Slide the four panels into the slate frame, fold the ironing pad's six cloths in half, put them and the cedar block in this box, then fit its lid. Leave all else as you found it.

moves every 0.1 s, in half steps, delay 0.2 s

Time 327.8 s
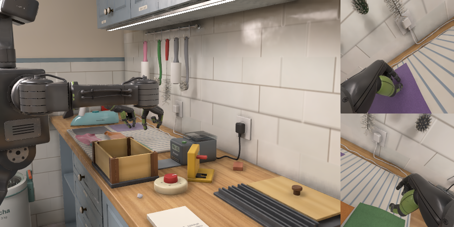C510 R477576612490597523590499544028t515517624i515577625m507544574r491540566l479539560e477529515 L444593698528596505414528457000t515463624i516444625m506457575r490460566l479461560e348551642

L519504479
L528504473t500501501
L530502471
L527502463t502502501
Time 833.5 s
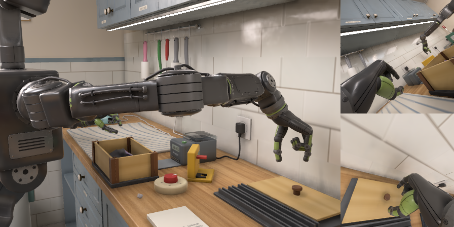C510 R585570469500600500600500504040t515509625i515584625m506544574r490541565l479539560e504519416 L443572588580555476448584516011t515472624i516435625m506457574r490460566l479461559e329528598

R507510495
hold
hold
hold
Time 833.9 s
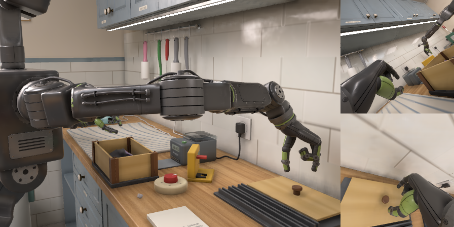C510 R588574468500600500600500504040t515509625i515584625m506544574r490541565l479539560e504520417 L443572588580554476448584516011t515472624i516435625m506457574r490460566l479461559e329528598

hold
R498498498
hold
R496498501
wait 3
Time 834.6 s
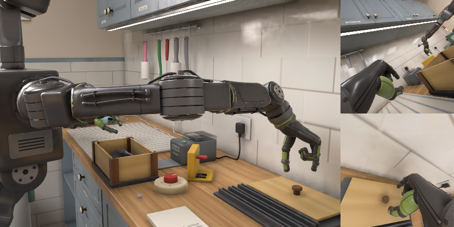C510 R588574468500600500600500504040t515509625i515584625m506544574r490541565l479539560e504520417 L443572588580554476448584516011t515472624i516435625m506457574r490460566l479461559e329528598

Rt500499500i500502500m500500501
Rt500495500i502507501m499501512
Rt500487500i505512501m498509532
Rt500482499i506517499m499538546
Rt501485498i506512499m501559535
Ri504508498m502544515
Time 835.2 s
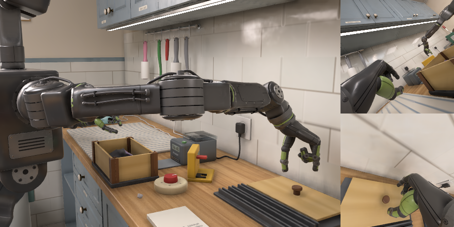C510 R588574468500600500600500504057t515500625i518595626m505548600r490541565l479539560e504520417 L443572588580554476448584516011t515472624i516435625m506457574r490460566l479461559e329528598

Rm502526501
hold
hold
Rm500502500
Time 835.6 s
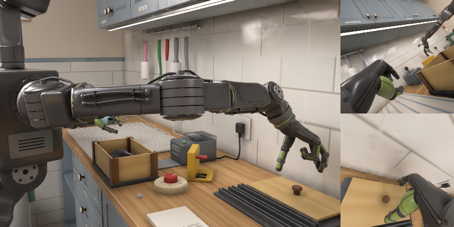C510 R588574468500600500600500504096t516488623i523603625m507605625r490541565l479539560e504520417 L443572588580554476448584516011t515472624i516435625m506457574r490460566l479461559e329528598

Rt499504501i501498500m500497500
R498500498t499517501i501489500m500488500
Ri500490500m500488500
R496504499t500512500i500493499m500488500
